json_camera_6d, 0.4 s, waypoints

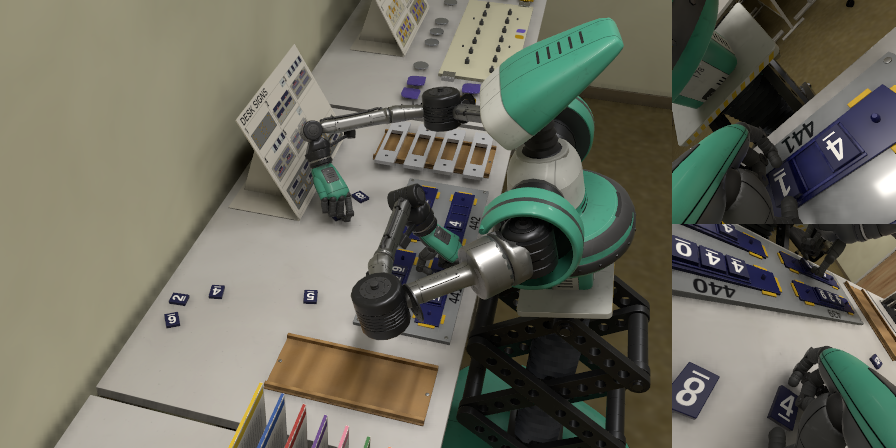R 3 -22 2043, -1 79 61, 51 53 -68, 30, tips 16 16 107, 16 78 108, 6 44 74, -10 41 66, -21 39 60. L 232 121 1831, -6 72 70, -95 -25 17, 21, tips 17 -22 107, 17 -70 108, 6 -45 63, -10 -42 56, -22 -42 51. Base. Camera 2023, 0 -79 -62
{"right": {"position": [0.003, -0.022, 2.043], "rotation": [0.859, -0.307, 0.410, 0.512, 0.531, -0.676], "gripper": 0.030, "thumb": [0.016, 0.016, 0.107], "index": [0.016, 0.078, 0.108], "middle": [0.006, 0.044, 0.074], "ring": [-0.010, 0.041, 0.066], "little": [-0.021, 0.039, 0.060]}, "left": {"position": [0.232, 0.121, 1.831], "rotation": [-0.292, 0.653, -0.699, -0.954, -0.247, 0.169], "gripper": 0.021, "thumb": [0.017, -0.022, 0.107], "index": [0.017, -0.070, 0.108], "middle": [0.006, -0.045, 0.063], "ring": [-0.010, -0.042, 0.056], "little": [-0.022, -0.042, 0.051]}, "base": [0.000, 0.000, 0.000]}

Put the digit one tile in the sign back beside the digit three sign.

{"right": {"position": [0.003, -0.020, 2.043], "rotation": [0.859, -0.306, 0.410, 0.512, 0.531, -0.676], "gripper": 0.030, "thumb": [0.015, 0.016, 0.107], "index": [0.016, 0.078, 0.108], "middle": [0.006, 0.044, 0.074], "ring": [-0.010, 0.041, 0.066], "little": [-0.021, 0.039, 0.060]}, "left": {"position": [0.235, 0.128, 1.831], "rotation": [-0.288, 0.570, -0.770, -0.957, -0.200, 0.210], "gripper": 0.005, "thumb": [0.017, -0.030, 0.104], "index": [0.018, -0.061, 0.104], "middle": [0.006, -0.045, 0.063], "ring": [-0.010, -0.042, 0.057], "little": [-0.022, -0.042, 0.051]}, "base": [0.000, 0.000, 0.000]}
